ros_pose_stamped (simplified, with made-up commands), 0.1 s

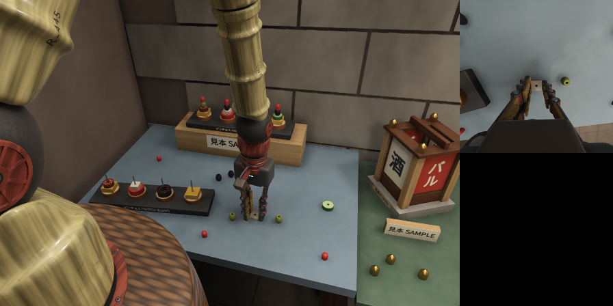R 542 -78 21, 1 0 -100, -6 -100 0, 24. Base. Camera -76 -282 685, 75 32 -58, 36 -93 -5
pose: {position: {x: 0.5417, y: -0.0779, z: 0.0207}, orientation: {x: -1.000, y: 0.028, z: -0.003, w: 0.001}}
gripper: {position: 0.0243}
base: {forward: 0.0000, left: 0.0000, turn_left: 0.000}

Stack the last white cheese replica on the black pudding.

pose: {position: {x: 0.5416, y: -0.0779, z: 0.0237}, orientation: {x: -1.000, y: 0.028, z: -0.003, w: 0.001}}
gripper: {position: 0.0192}
base: {forward: 0.0002, left: 0.0000, turn_left: 0.000}
